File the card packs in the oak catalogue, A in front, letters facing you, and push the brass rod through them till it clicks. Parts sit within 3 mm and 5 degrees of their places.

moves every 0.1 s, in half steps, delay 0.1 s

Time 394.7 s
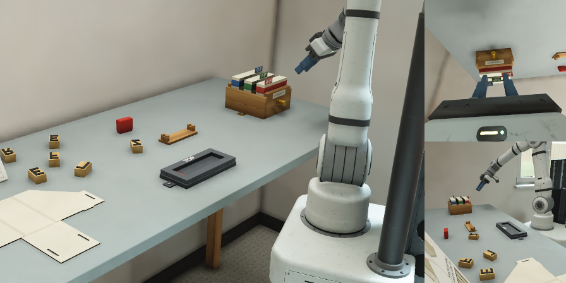C523 R576619692450577540437500422034e589537585

hold
hold
hold
hold
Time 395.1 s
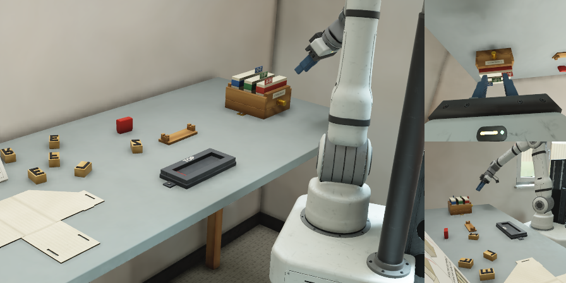C523 R576619692450576540437500422034e590537585

hold
hold
hold
hold
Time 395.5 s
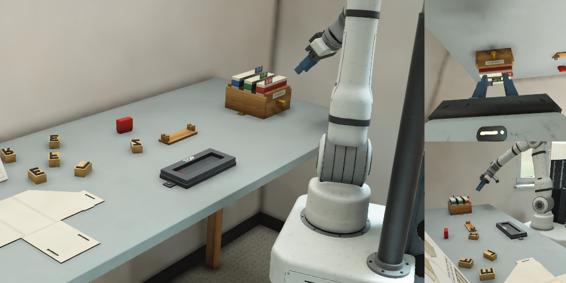C523 R576619692450576540437500422034e590537585

done
